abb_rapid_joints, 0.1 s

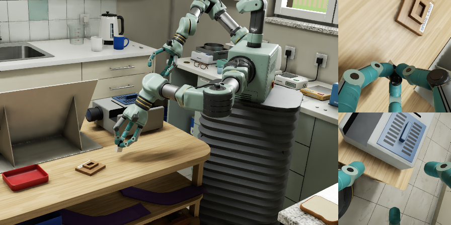R joints 130 14 -108 120 103 -49 156, 414 101 222, 32 48 -82, 85 -52 4, 89, tips 0 -53 147, 45 26 147, -45 26 147. L joints 88 98 -92 125 -151 95 50, 363 579 64, 34 39 -86, 57 64 51, 10, tips 0 11 146, 10 -5 146, -16 -8 146. Torso joints 321. Base. Camera -274 1824 703, 32 -88 -35, -93 -36 6
T_ROB_R: MoveAbsJ [129.9,14.0,-108.0,120.3,103.2,-48.9,155.9], vmax, fine, tool0;
T_ROB_R: g_MoveTo 88.9;
T_ROB_R: Set_thumb [0.0,-53.0,146.5];
T_ROB_R: Set_index [45.2,26.4,146.8];
T_ROB_R: Set_middle [-45.1,26.0,146.7];
T_ROB_L: MoveAbsJ [88.0,98.3,-91.7,124.6,-151.0,95.2,49.7], vmax, fine, tool0;
T_ROB_L: g_MoveTo 10.5;
T_ROB_L: Set_thumb [0.0,10.8,145.7];
T_ROB_L: Set_index [9.7,-5.1,146.0];
T_ROB_L: Set_middle [-16.0,-8.3,146.3];
Set_torso [321.1];
Set_base [0.0,0.0,0.0];

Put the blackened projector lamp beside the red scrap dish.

T_ROB_R: MoveAbsJ [129.9,14.0,-108.0,120.2,103.2,-48.9,155.8], vmax, fine, tool0;
T_ROB_R: g_MoveTo 89.6;
T_ROB_R: Set_thumb [0.0,-53.1,146.4];
T_ROB_R: Set_index [45.6,26.4,146.9];
T_ROB_R: Set_middle [-45.5,26.1,146.7];
T_ROB_L: MoveAbsJ [89.0,95.7,-88.0,113.4,-149.4,93.8,41.8], vmax, fine, tool0;
T_ROB_L: g_MoveTo 0.0;
T_ROB_L: Set_thumb [0.0,4.3,142.4];
T_ROB_L: Set_index [-0.3,0.0,140.0];
T_ROB_L: Set_middle [-4.7,-3.0,140.7];
Set_base [0.0,0.1,0.0];
